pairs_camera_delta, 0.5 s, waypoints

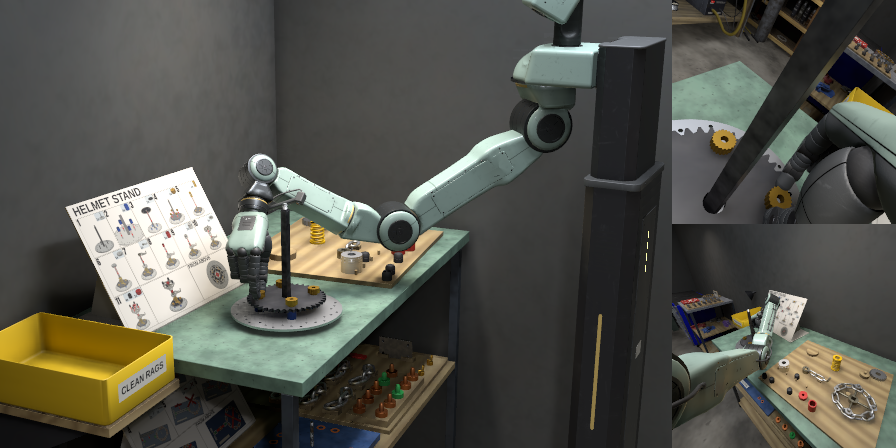R -164 139 2075, 8 97 21, -24 22 -94, 7, tips 19 38 148, 21 76 149, 8 53 78, -13 50 70. Camera 763, 0 -96 -27

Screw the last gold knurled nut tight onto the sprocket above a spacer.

position x=-1 y=+0 z=+0 rotation rx=+0.1 ry=+13.1 rz=+3.7 grip=-7 thumb thumb_x=+3 thumb_y=+17 thumb_z=-5 index index_x=+2 index_y=-14 index_z=-4 middle middle_x=+0 middle_y=+1 middle_z=-2 ring ring_x=+0 ring_y=+2 ring_z=-2
